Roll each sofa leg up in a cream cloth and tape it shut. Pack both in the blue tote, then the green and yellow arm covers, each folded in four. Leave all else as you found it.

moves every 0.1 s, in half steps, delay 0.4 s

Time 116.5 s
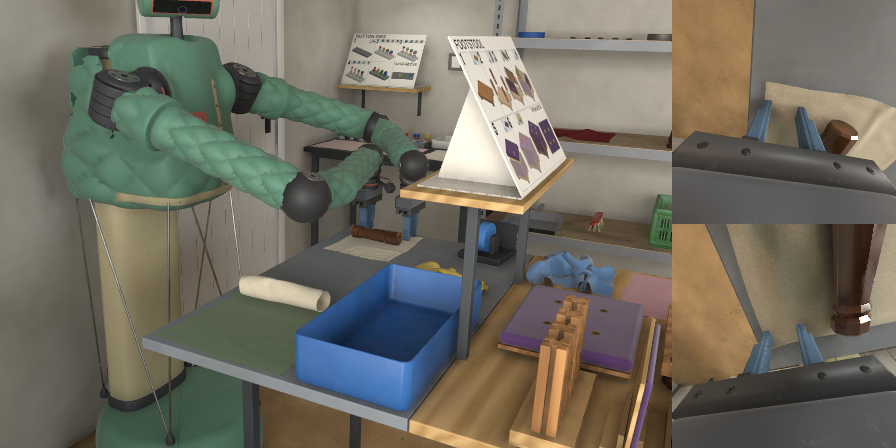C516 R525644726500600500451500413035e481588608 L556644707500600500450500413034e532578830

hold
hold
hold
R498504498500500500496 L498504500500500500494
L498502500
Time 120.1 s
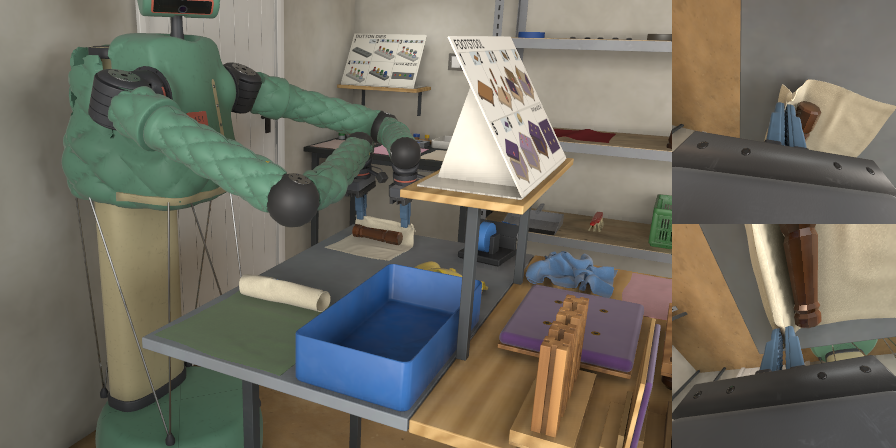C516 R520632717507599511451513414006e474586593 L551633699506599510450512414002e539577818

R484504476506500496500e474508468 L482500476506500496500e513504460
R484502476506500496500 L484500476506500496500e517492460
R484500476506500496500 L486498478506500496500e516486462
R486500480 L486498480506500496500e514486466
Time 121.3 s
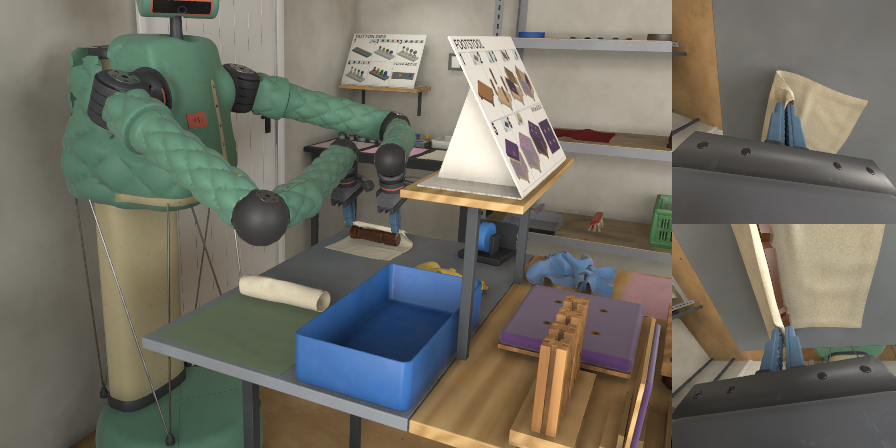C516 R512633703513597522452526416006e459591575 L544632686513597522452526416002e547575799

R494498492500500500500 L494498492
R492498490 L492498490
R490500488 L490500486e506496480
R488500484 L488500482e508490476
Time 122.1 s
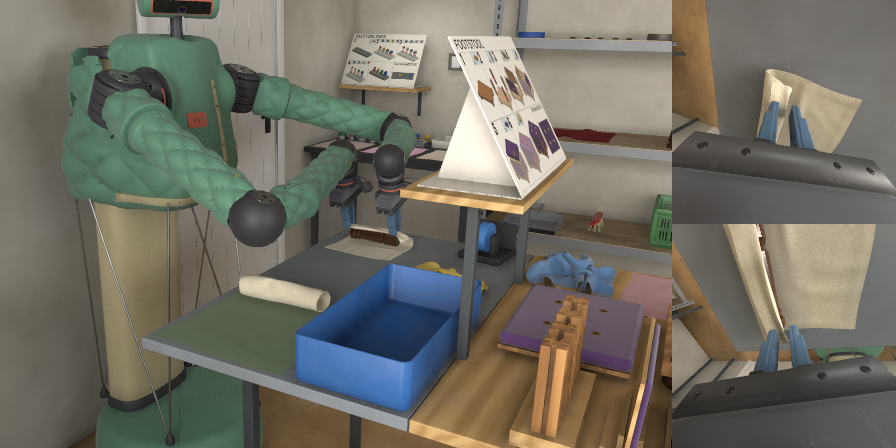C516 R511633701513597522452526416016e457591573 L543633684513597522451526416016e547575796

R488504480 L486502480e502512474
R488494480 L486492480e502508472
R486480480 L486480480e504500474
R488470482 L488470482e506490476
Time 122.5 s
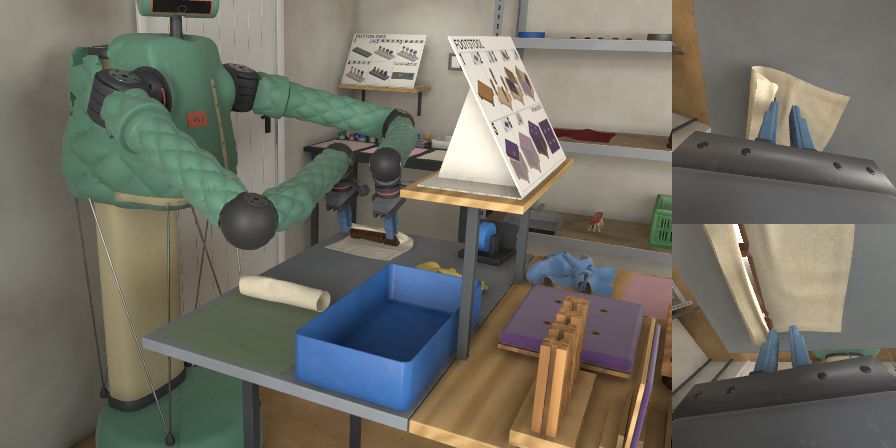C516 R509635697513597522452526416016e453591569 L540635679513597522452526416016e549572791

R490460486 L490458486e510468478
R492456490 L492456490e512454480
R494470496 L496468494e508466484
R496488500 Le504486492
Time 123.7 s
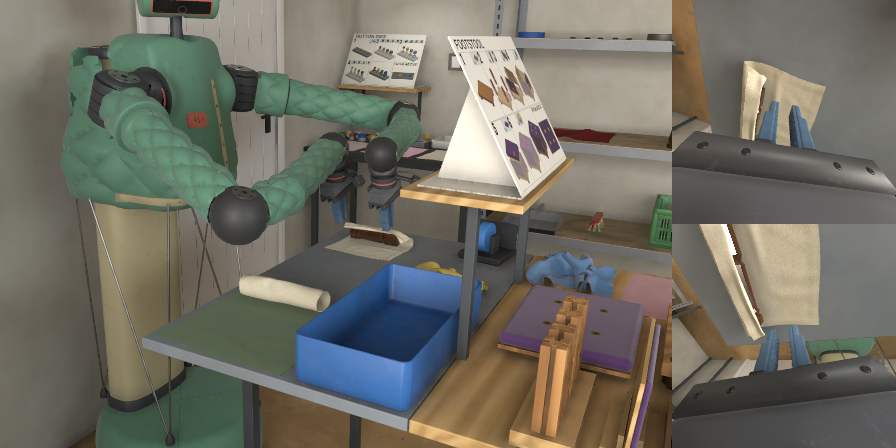C516 R505626689513597522452526416016e449586562 L537626673513597522451525416016e552564784

R471478434498498502500 L502482508480518498500
R471478428496500502484 L502484508478518498500
R471484426496500502500 L502486510478520498500
R475486426496498502500 L502484512478520498500
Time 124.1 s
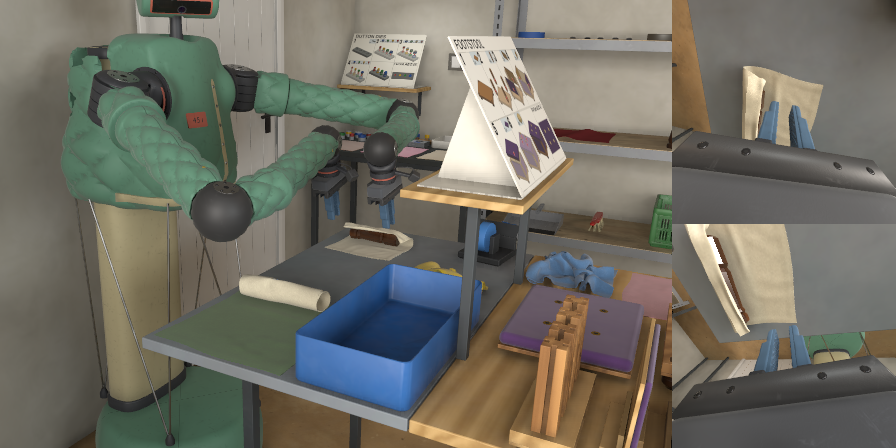C516 R499620678512597521453524415016e441582554 L537624674515598513445519419016e551563790

R477488426 L502484512476520498500
R479490428498500502500 L500486514476522496506
R479494432496500502500e438480467 L498486516474524496500
R483496440496498502500e448480473 L498488518474522498515
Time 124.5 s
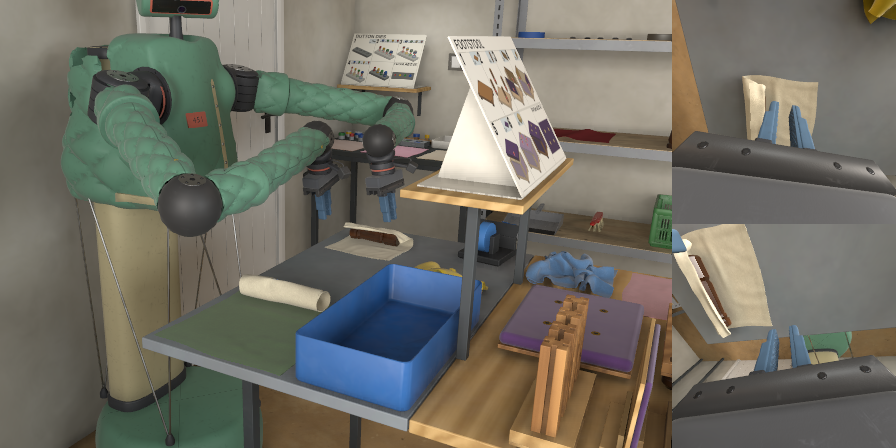C516 R493616663511598519453521414015e428576543 L538621676517598494434507425016e548563803

R487496446 L498490520474524498500
R489498456498500502500 L498492520474524498511
R492498476 L496494518474524498500
L494496520474524498510
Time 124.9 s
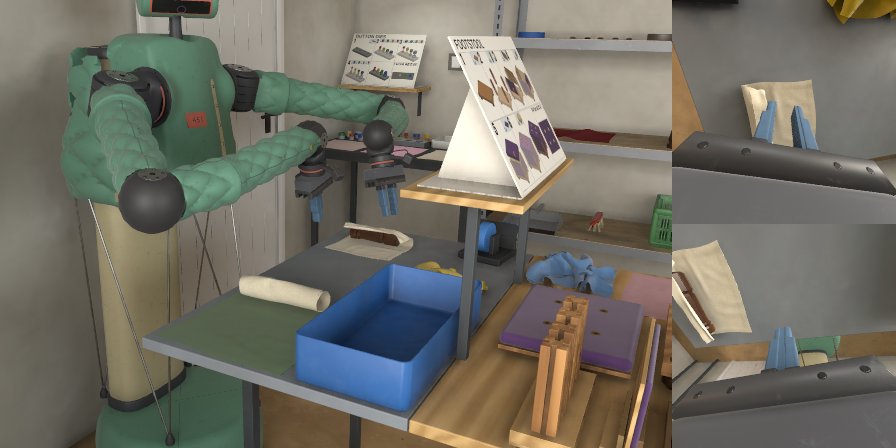C516 R489615647510598517454519414000e413572535 L539619679517595474423497437022e542563818

L494496520474524498500
L494498520472524498510
L492500520472524498500
L490502520472524498511
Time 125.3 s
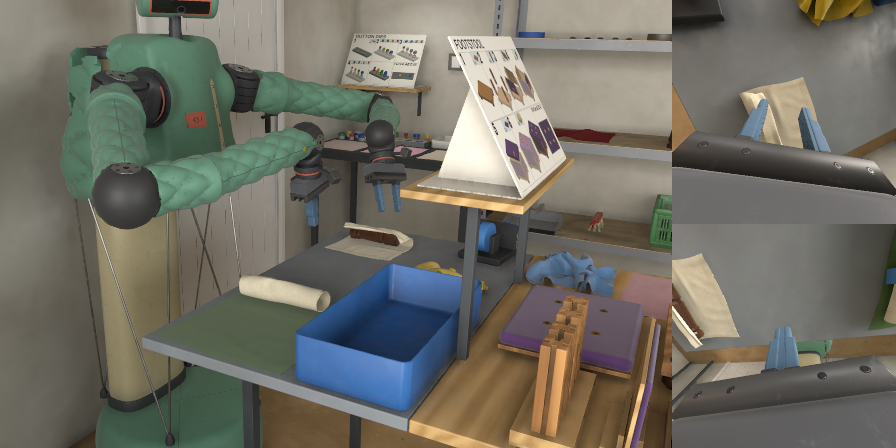C516 R487615638508598515454518413000e405569531 L538617683512588453412488453043e534563834

L490502520474524498500
L490504520474526498511
L490504518472524498500
L490506516472524498510
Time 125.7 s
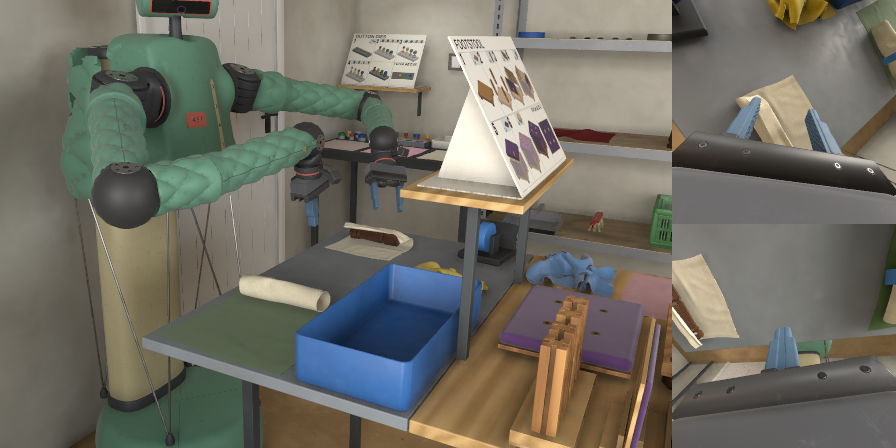C516 R487615638508598515454517413000e405569531 L537617687504576435405482473063e525562848

L490510516474524498500
L488510514474524496510
L488510512476522496500
L488510512476522498505
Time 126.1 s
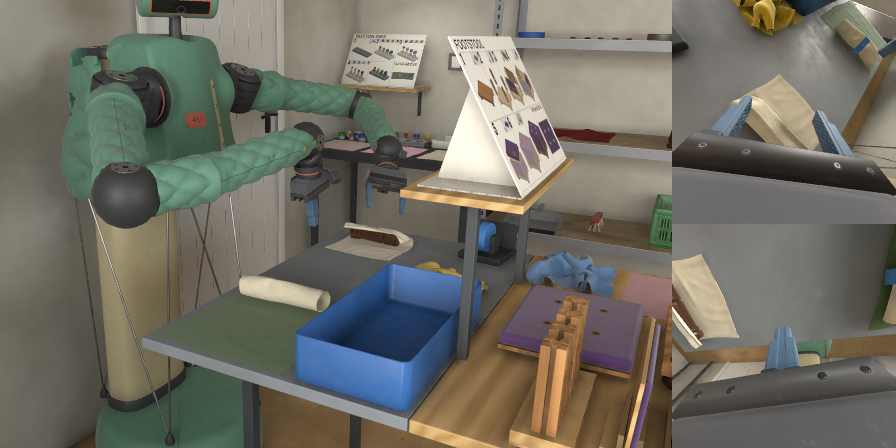C516 R487615638508598515454517413000e405569531 L536619692492562422402481495085e517562857

L488512512476522498500e494534496
L488512510476520498500
L488512506476520498500
L488512506478520498500
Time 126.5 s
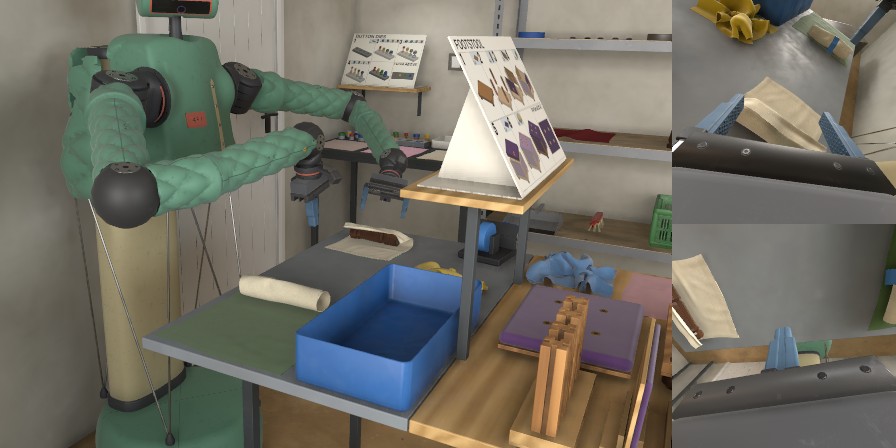C516 R487615638508598515454517413000e405569531 L534621695479547414402484515105e512565861

L490510504480520496500
L490512504480518498500
L490512504482516498500
L490510502484514498500
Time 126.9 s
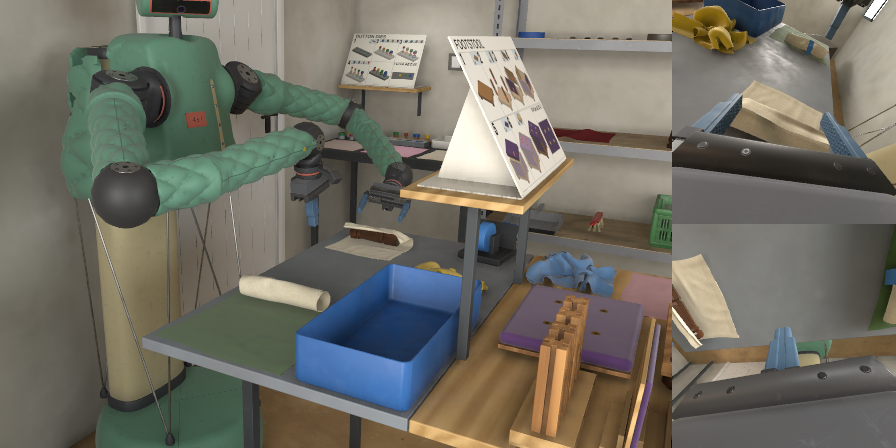C516 R487615638508598515454517413000e405569531 L532625698466531411406490533110e510572861

L494506502490510498500
L496498500496504500500
hold
L498498498
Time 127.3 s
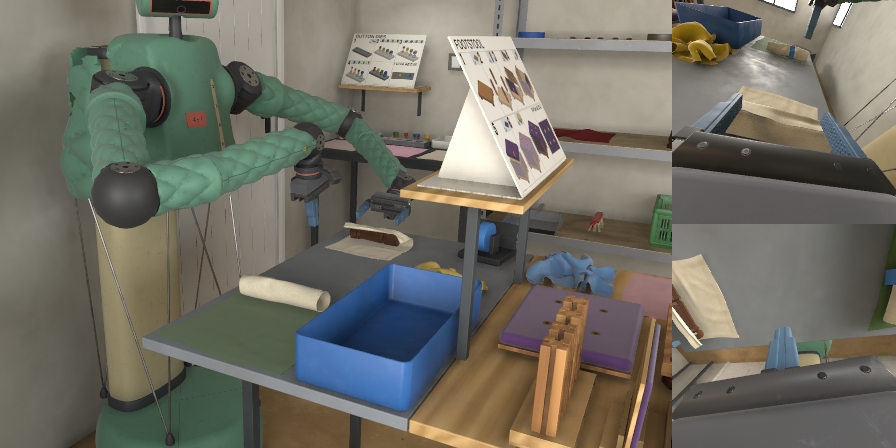C516 R487615638508598515454517413000e405569531 L530628699455520413411496545110e510580858

L498500498
L496506496
L492512492
L494514494
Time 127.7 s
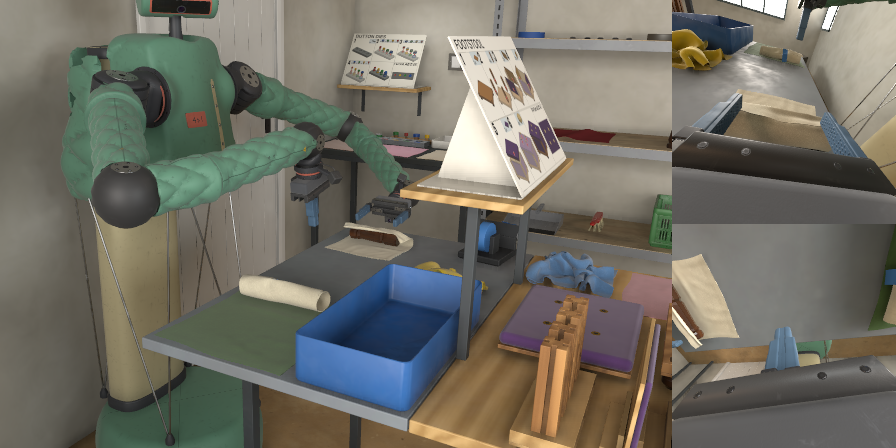C516 R487615638508598515454517413000e405569531 L530629699450515414413500550110e510583857

L496512496
L494506492
L490502488
L486504482
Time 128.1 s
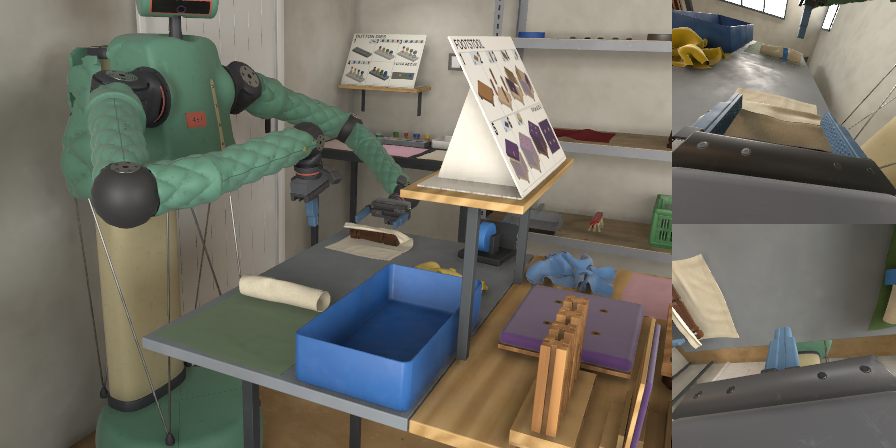C516 R487615638508598515454517413000e405569531 L529631698450515414413500550110e510584856

L484504478
L484506476
L484506476
L482506474
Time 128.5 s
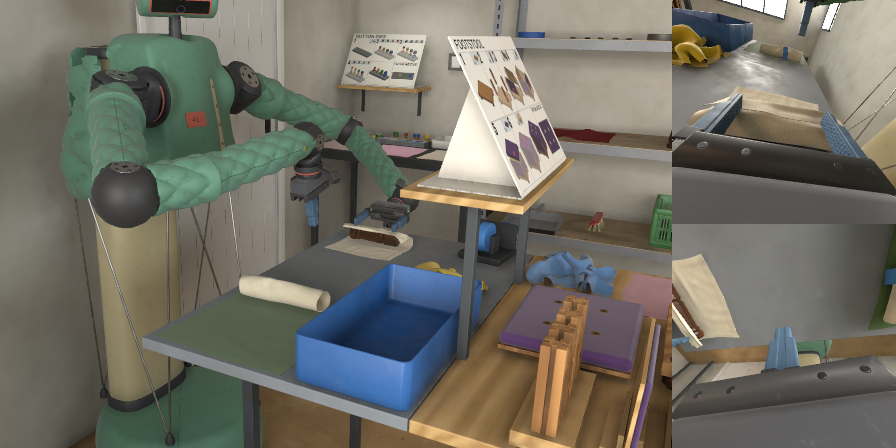C516 R487614638508598515454517413000e405569531 L528632697450515414413500550110e510586855

L482506474
L482504474
L482504474e514512476
L480506470e516514474
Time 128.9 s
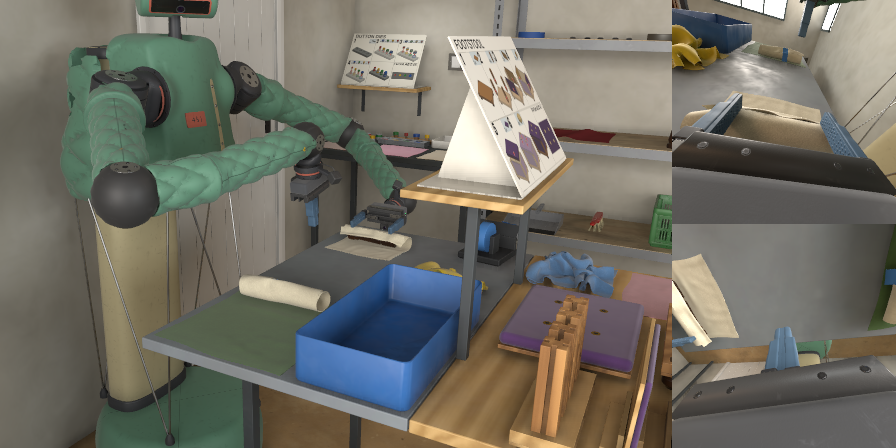C516 R487615638508598515454517413000e405569531 L525632691450514414413500550110e511589852

L480508470
L480506472
L482506474
L482506474
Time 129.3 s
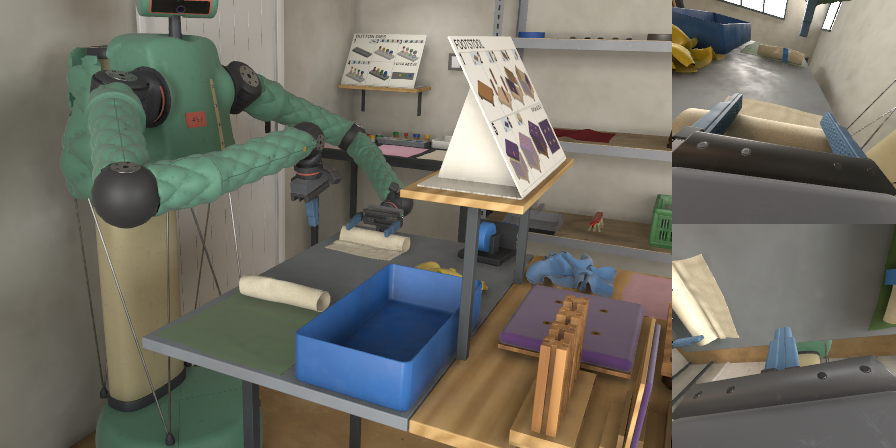C516 R487614638508599515454517413000e405569531 L522633686450515414413500550110e513591849

L482506474
L482506476
L484506478
L486506480
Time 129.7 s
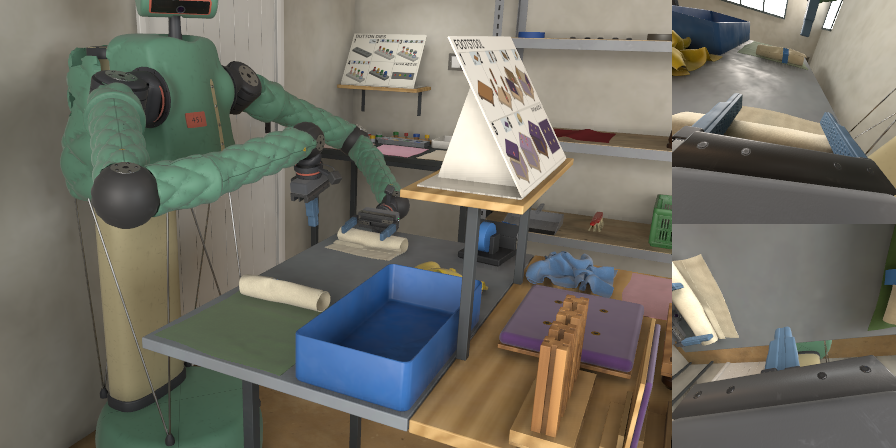C516 R487615638508598515454517413000e405569531 L519633680450515414413500550110e515594845

L486506482
hold
hold
hold
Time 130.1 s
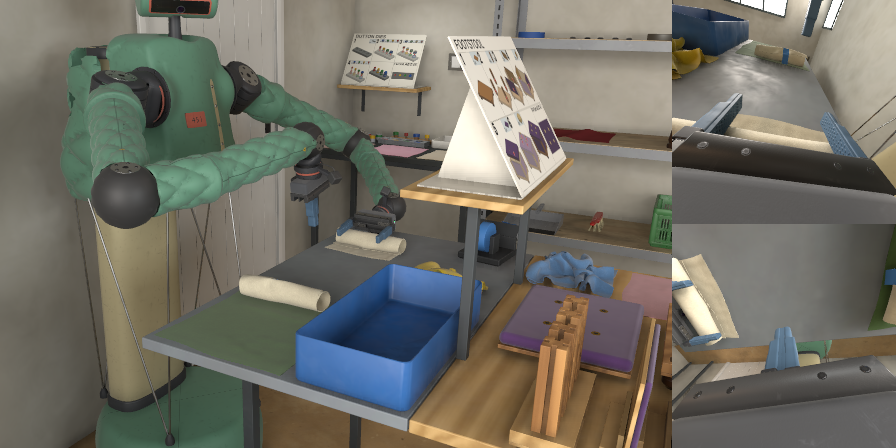C516 R487615638508598515454517413000e405569531 L516633674451516415413500550110e517596842

L496492500
L500480502
L510474518
L519474540
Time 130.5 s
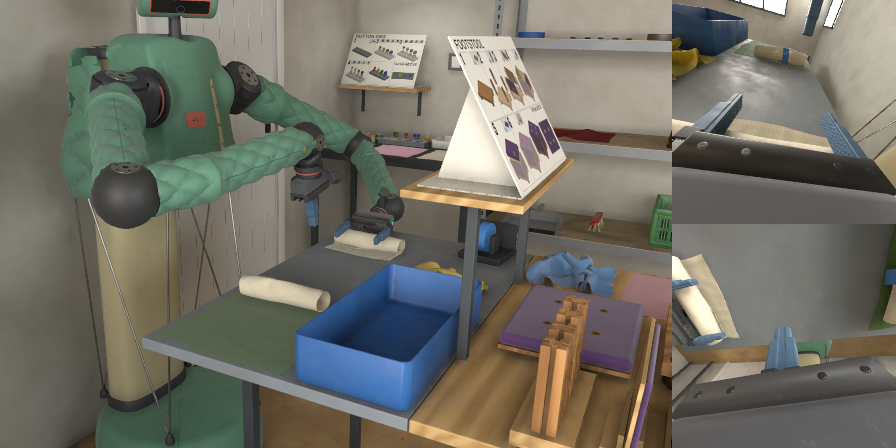C516 R487615638508598515454517413000e405569531 L514634672451516415413500550110e518597840

L525482552e490472530
L527490552
L523502540
L512512524
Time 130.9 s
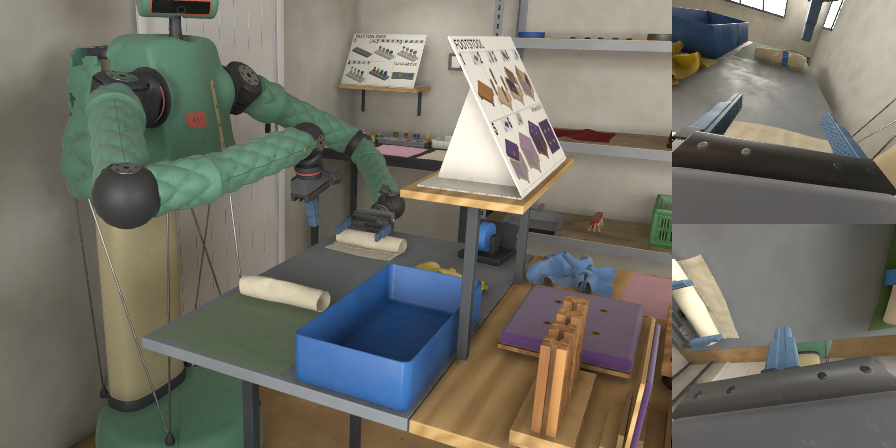C516 R487615638508598515454517413000e405569531 L516631674451516415413500550110e518595842

R496498494 L504516508
R494498488 L496516496
R494498486 L490508488
R494498486 L488500484
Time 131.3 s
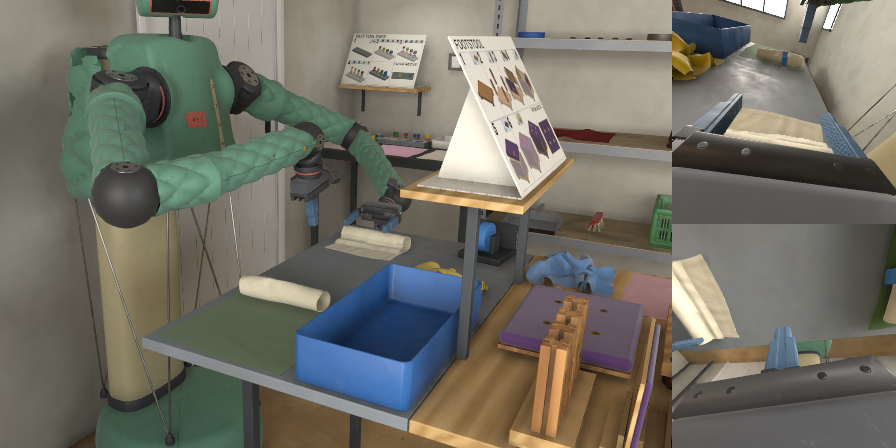C516 R487614638508599515454517413000e405569531 L521629685451515414413500550110e514589849

R492498482 L486496482
R492498480 L486496480
R492498480 L484498478
R494498482 L484500476
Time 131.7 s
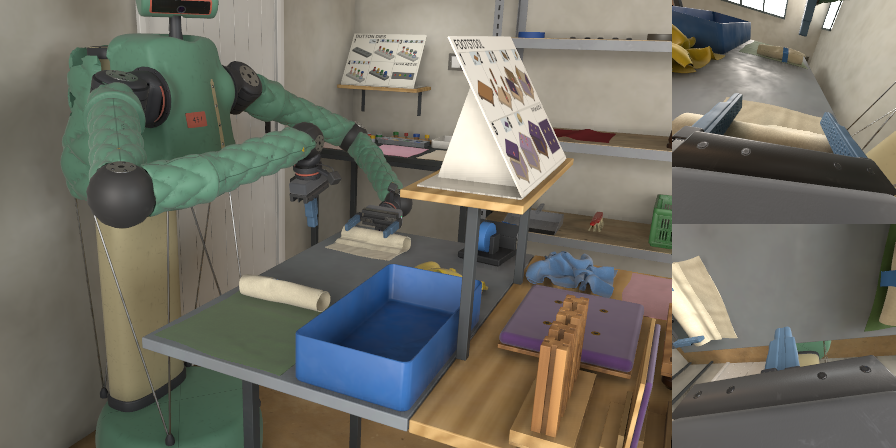C516 R487615636508598515454517413000e403569530 L522633685451515414413500550110e514591849

R494498482 L482500472
R494498484 L480500470
R494498486 L480500470
R494498490 L480498470
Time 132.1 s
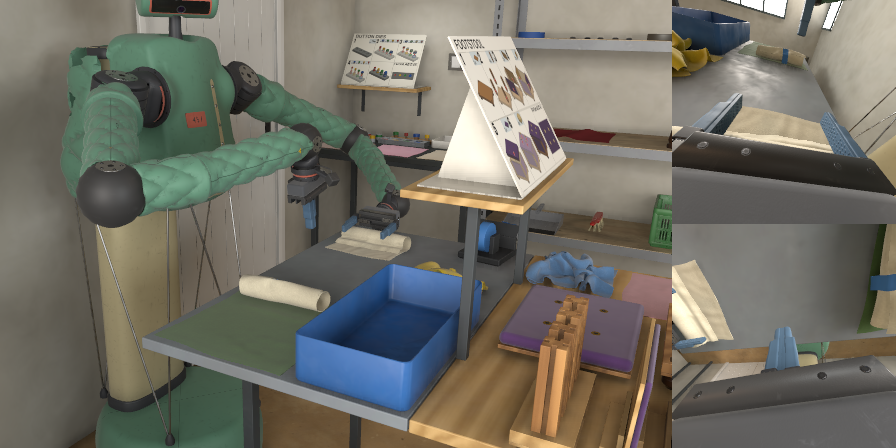C516 R485615632508598515454517413000e399568529 L519633680450515414413500550110e515593846

R496498494 L478500468e516512468
L478500468
L480500470
L480502472
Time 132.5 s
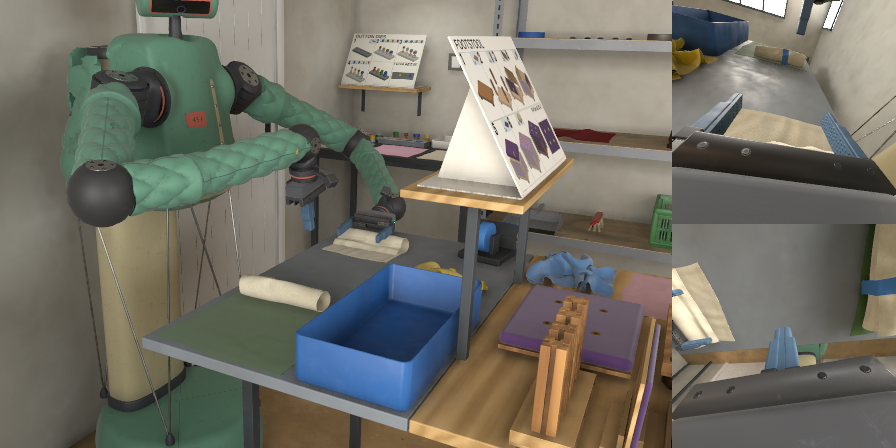C516 R485615629508598515454517413000e395568528 L516633674450515414413500550110e517596842

L480500472
L480500472
L482502474
L484502476
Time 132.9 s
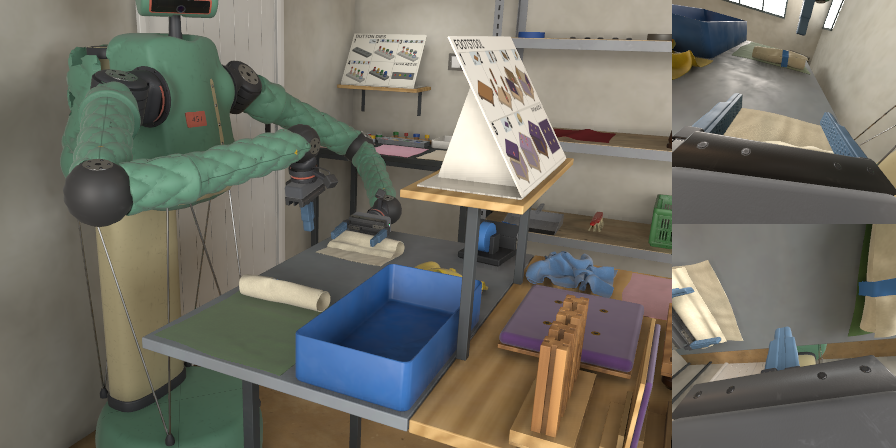C516 R485615628508598515454517413000e394567528 L512634667451515414413500550110e520598836

L484500476
L486498480
hold
L494498498
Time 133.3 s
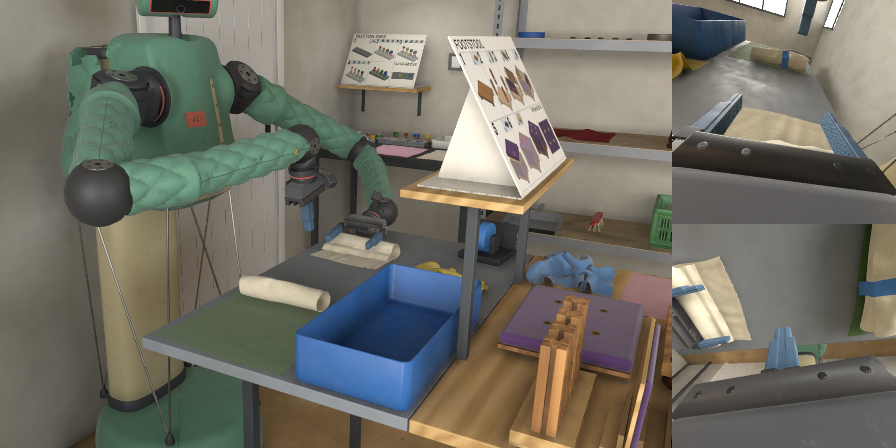C516 R485615628508598515454517413000e394567528 L508634662451516415413500550110e522601832

hold
hold
L498502500
L500504502
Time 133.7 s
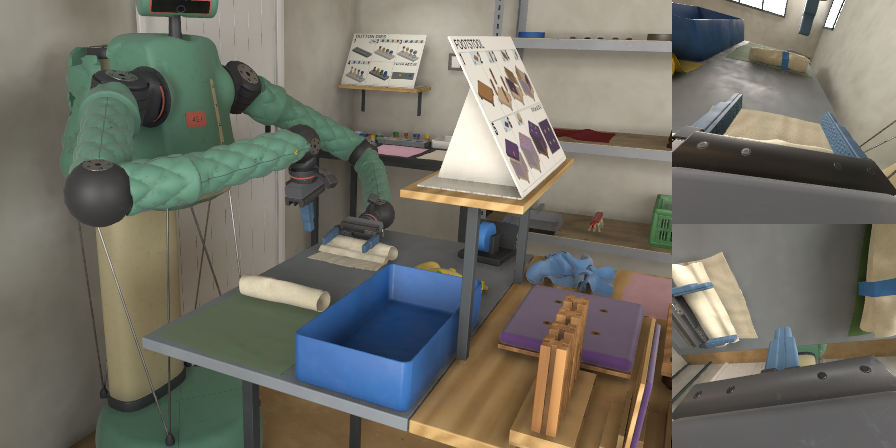C516 R485615628508598515454517413000e394567528 L506634658451516415413500550110e523602828

L502504508
R498498500 L506502514
L510502520
L514502524
L516500528
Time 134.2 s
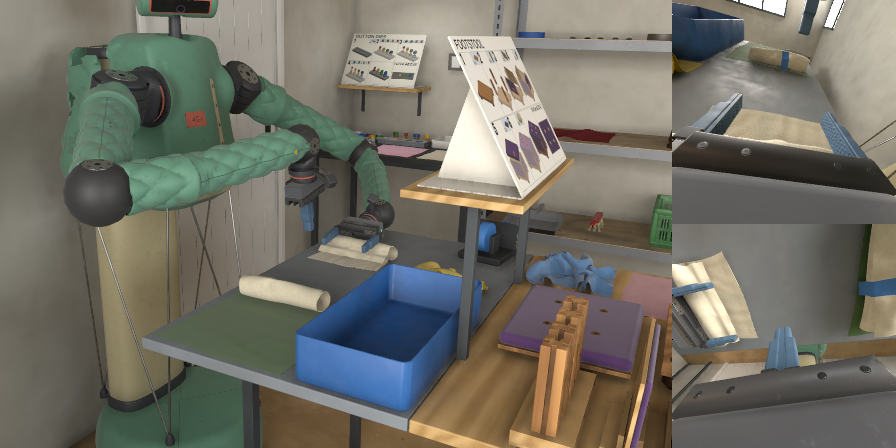C516 R485615628508598515454517413000e394567528 L506634658450516415413500550110e523602828

L516502530
L514502528
L514500526e494496514
L512500522
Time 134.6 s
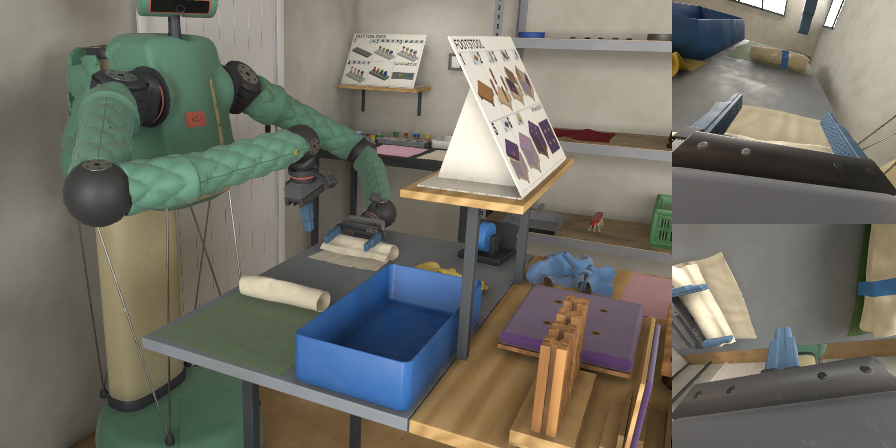C516 R484615628508598515454517413000e394567528 L508634661450516415414500550110e522601831

L508500518
L506492512
L504482508
L510476518
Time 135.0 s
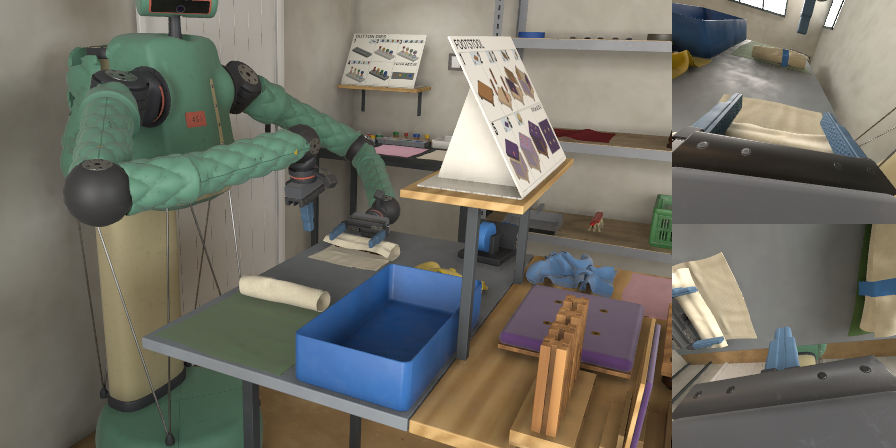C516 R485615628508598515454517413000e394567528 L511634667451516415413500550110e520599836

L516474534
L521482544
L523492544
L516498528
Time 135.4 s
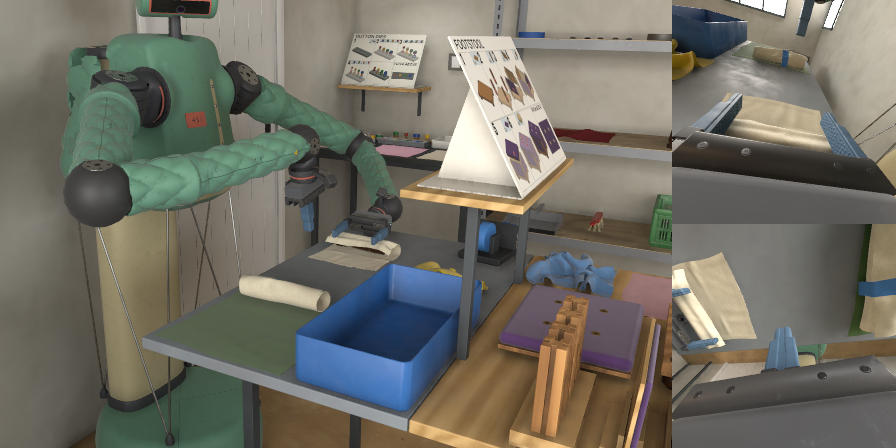C516 R485615628508598515454517413000e394568528 L513632669451516415413500550110e519597838

hold
hold
hold
R504498508500490496510
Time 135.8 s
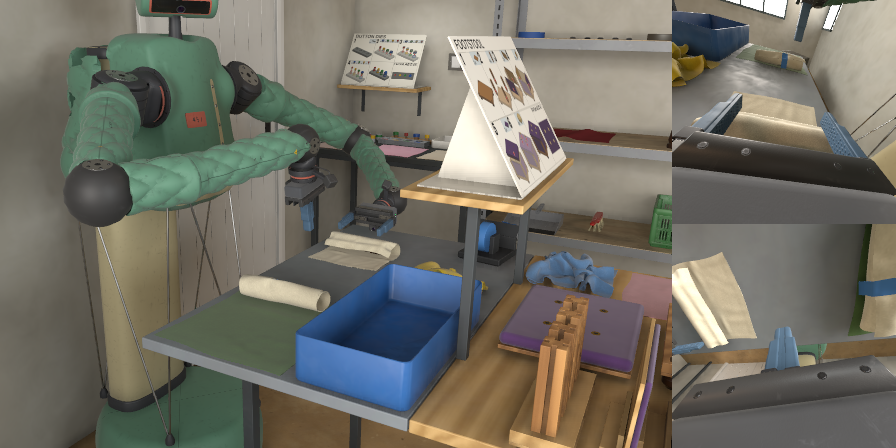C516 R484614628508598515454517413000e394567528 L517629678451515414413500550110e516593845

R512500518500480492508
R516502524498476492500
R518504524498474492500
R518504526500472490505e528504508
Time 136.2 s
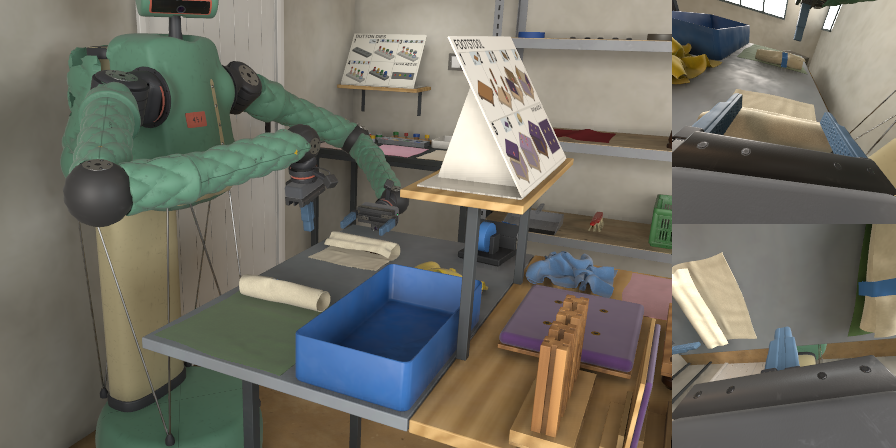C516 R485615628508598515454517413000e394567528 L518629679451515414413500550110e516592846

R518504528500470490508
R518506528498470488500
R520508528498470488503
R520510530500468488500
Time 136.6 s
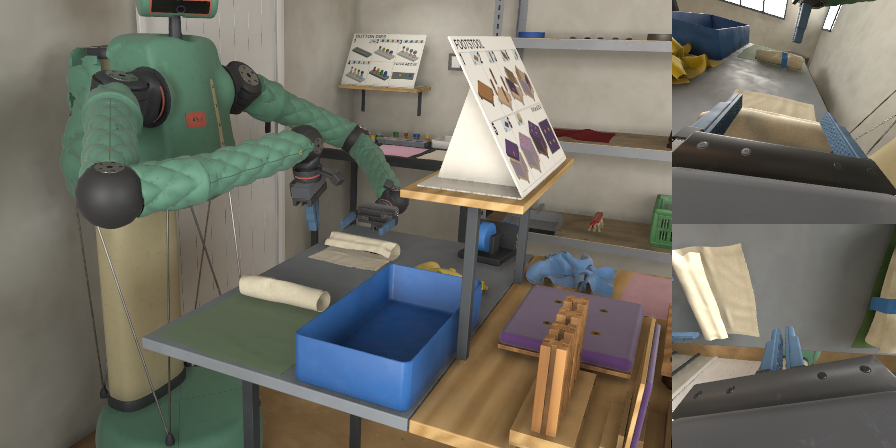C516 R488615633511598516470519406006e399569529 L518629679451515414413500550110e516592846

R520512528500468488504
R520514528498466488500
R520514528498466488503
R518516528500466488500
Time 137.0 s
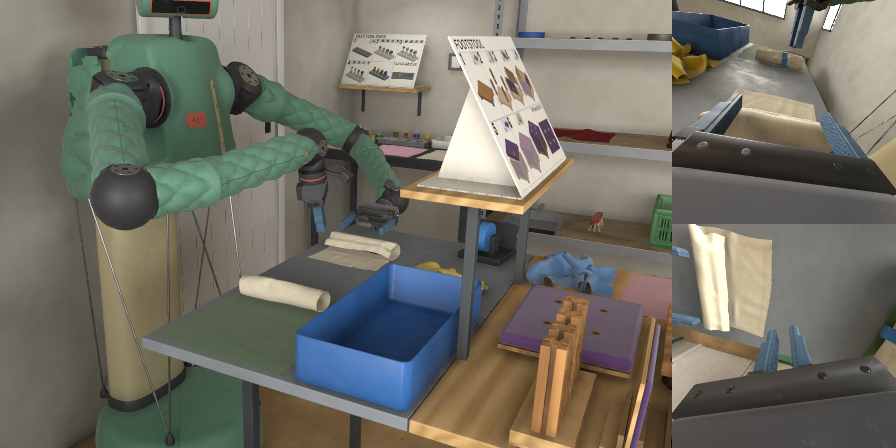C516 R493617639515597518494519402017e405570532 L518629679450515414413500550110e516592846

R516518530500468488504
R516520528498468488500e524510512
R518520526498466488503
R518520524500466488500 L498504500
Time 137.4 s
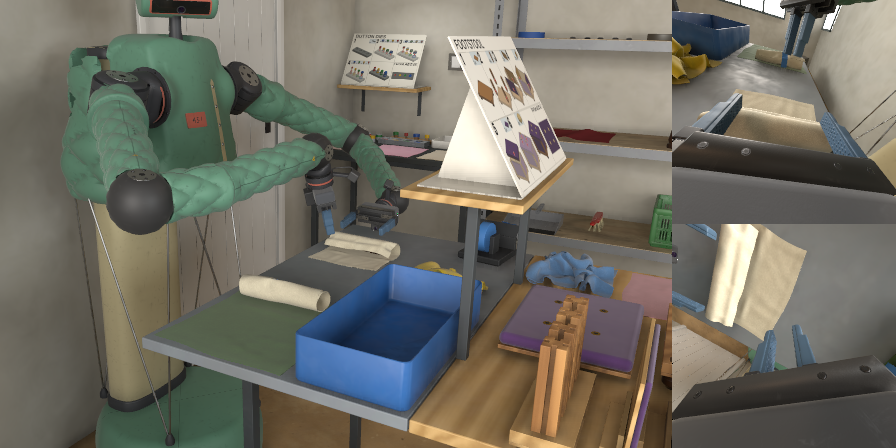C516 R498621646518596522520518404024e411573534 L518629679450515414413500550110e516592846

R514524526500468488504 L498512500
R514522522498470488500 L496514498
R514522522498468488503 L496512498
R512522522500470488500 L498506498
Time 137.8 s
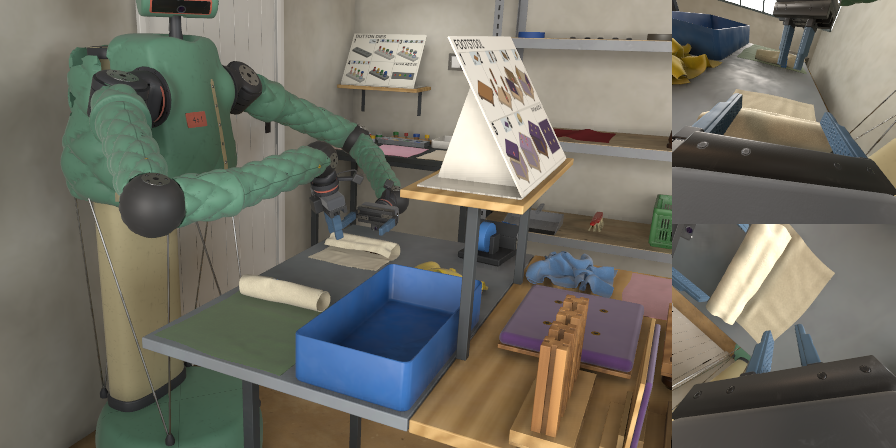C516 R502625652520594526546514412031e416575537 L518629679450515414413500550110e516592846

R510524520500470490503
R510522516500472490500
R508520516500474490504
R506520516500476490500e516504510
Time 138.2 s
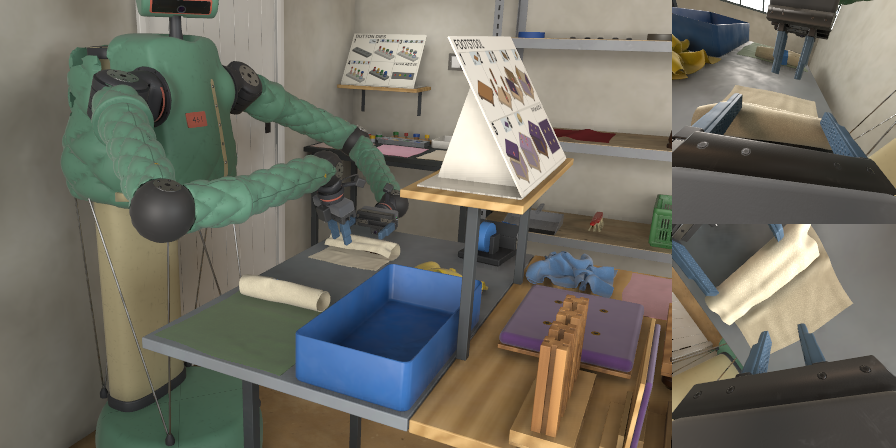C516 R506631657521593530567509426038e419579539 L518632679450515414413500550110e515594845

R508518514498478492500e516504508
R508510512e516508510
R506504514500496498500
R506500516
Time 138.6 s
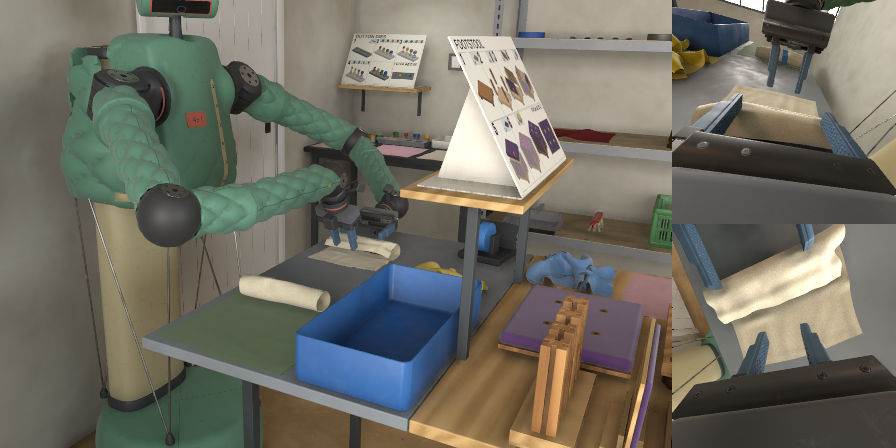C516 R508636661521591535581503442045e421581541 L518632679450515414414500550110e515594845

R508502518
R510502520
R510502518
R508502516
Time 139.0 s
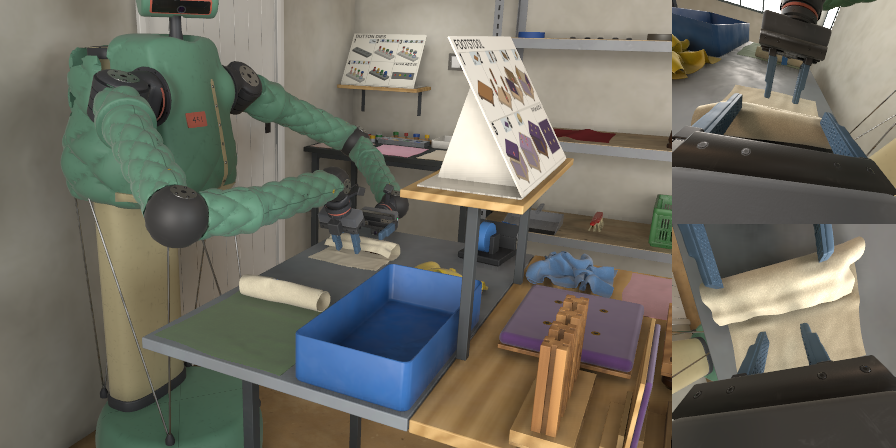C516 R510640665521591536587500451045e424582543 L518632679450515414414500550110e515594845

R504500512
R500498508
R498498502
hold
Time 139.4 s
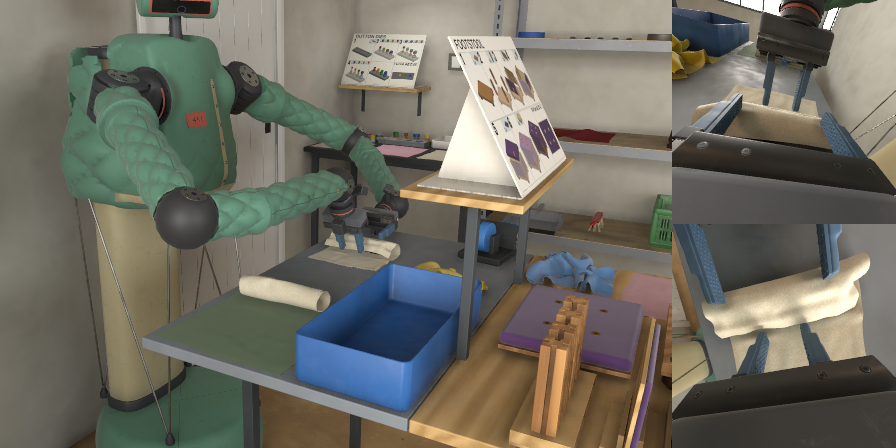C516 R513641669521591537587500451045e428584546 L518632679450515414414500550110e515594845

hold
R500502504 L498502500
R502504506
R500502502 L496502496
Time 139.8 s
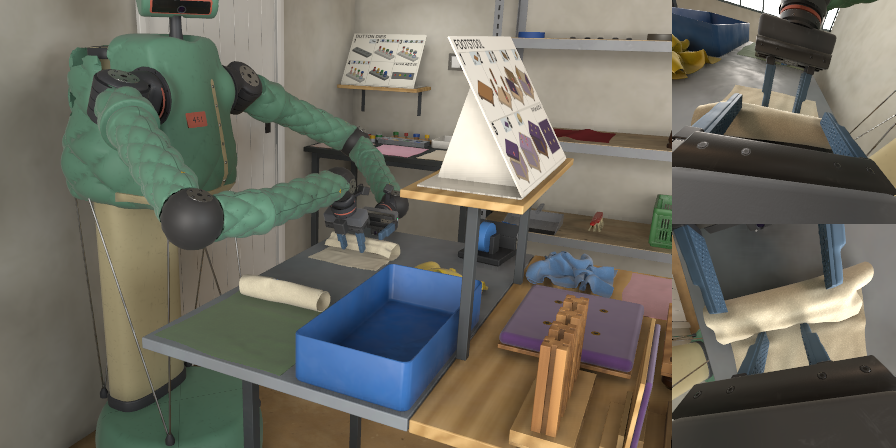C516 R514641671521591537587500451045e430584547 L518632679450515414414500550110e515594845

R496500496 L492502490
R494498492 L490502488
R492498492 L490502486
R492498492 L488504484e512504482
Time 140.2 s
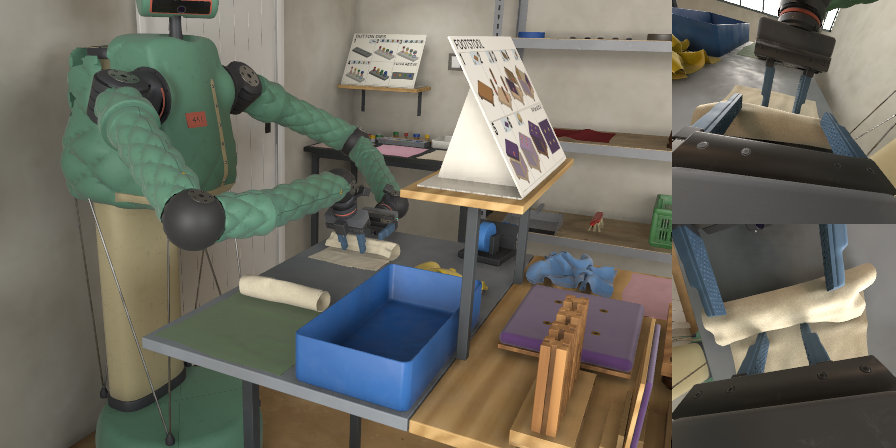C516 R514642671521591537587500451045e431585548 L518632679450515414413500550110e515594845

R492496490 L486504480
R490490484498500502500 L484504478
R486482478496500502500 L482506476
R482476476494500502500 L482506474
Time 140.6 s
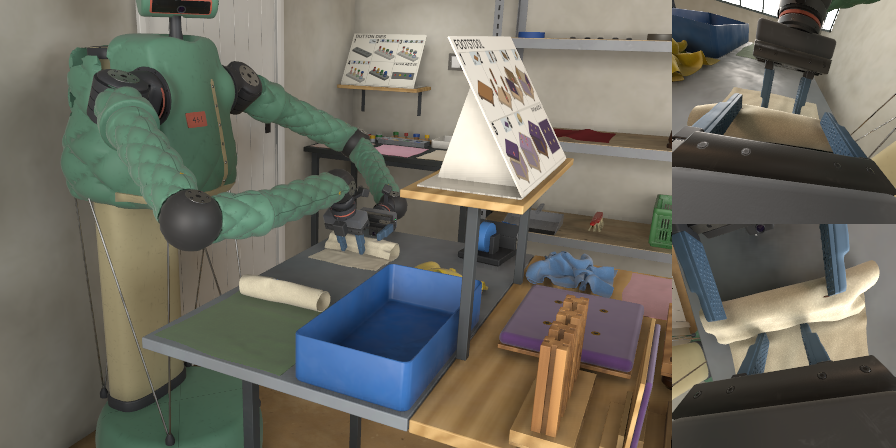C516 R513642670521591537587500451045e429585547 L517632676450514414413500550110e516595843

R482472474494500504500 L480506470
R484472476494500504500 L478504468
R486472478494500504500e500470490 L478506466
R488470480492500504500 L476508464
